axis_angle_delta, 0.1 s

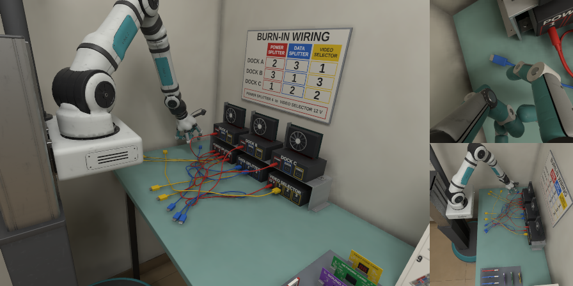R 570 302 874, 52 13 -84, -82 -21 -54, 39, tips 0 28 100, 23 -7 147, 16 22 108, -16 22 108, -23 -7 147. Base. Camera -43 -704 1305, 56 75 -36, 81 -58 6

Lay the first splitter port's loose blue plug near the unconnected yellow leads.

position: 1.4 0.2 -1.1; rotation: 0.23 -0.72 -0.65 3.0; gripper: 3.8; thumb: 0.0 0.0 0.0; index: 0.0 0.0 0.0; middle: 0.0 0.0 0.0; ring: 0.0 0.0 0.0; little: 0.0 0.0 0.1
